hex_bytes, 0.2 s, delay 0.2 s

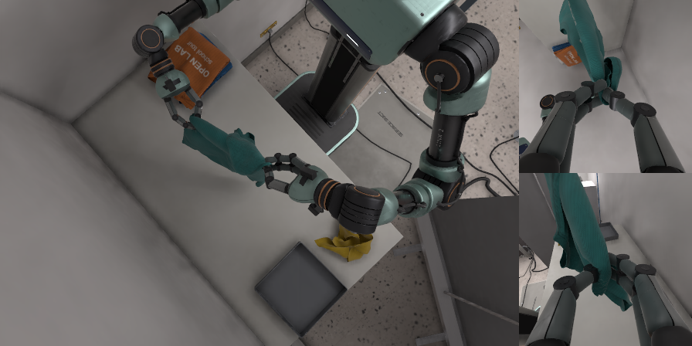R -178 989 243, 44 41 -80, -87 -2 -49, 0, tips 0 -8 147, 12 6 147, -12 6 148. L 25 804 98, -69 60 40, -69 -38 -61, 0, tips 0 3 145, 12 -6 148, -12 -7 145. Base. Camera 1322, 0 99 10, 100 0 0

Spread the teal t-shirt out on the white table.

8EB7B46F97A97B780EFFF8008008008008008008008008008187C37A981E7E682FFFF800800800800800800800800800800800800
